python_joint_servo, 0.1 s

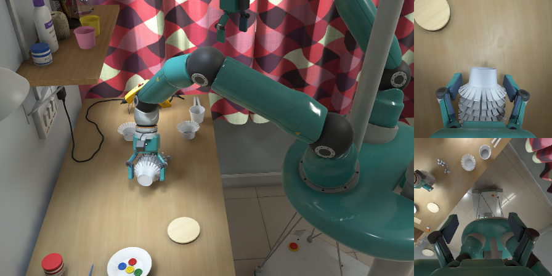R joints -41 43 55 -15 96 42, 466 62 1138, 0 0 -100, 0 -100 0, 96. L joints 17 50 82 -49 63 142, 496 422 799, -25 34 -91, 81 59 0, 82. Torso joints 523. Camera -213 964 1609, 52 -60 -60, -76 -65 0
right.servo_j([-0.722, 0.743, 0.959, -0.261, 1.674, 0.726])
right.gripper.move(0.096)
left.servo_j([0.290, 0.880, 1.428, -0.856, 1.105, 2.470])
left.gripper.move(0.082)
torso.move(0.523)

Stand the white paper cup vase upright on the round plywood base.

left.servo_j([0.290, 0.877, 1.432, -0.854, 1.101, 2.470])
left.gripper.move(0.076)
